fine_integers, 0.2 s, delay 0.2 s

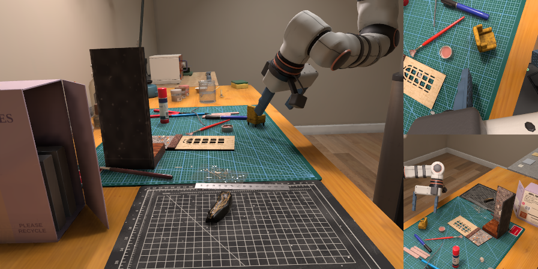R 253 -316 66, -12 -56 -82, -97 22 0, 96. Camera 826 76 228, -65 -69 -31, -72 69 -4
25262,-31594,6626,16320,-20492,5169,9600

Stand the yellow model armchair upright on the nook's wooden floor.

23709,-33590,5410,15935,-20321,5337,6013
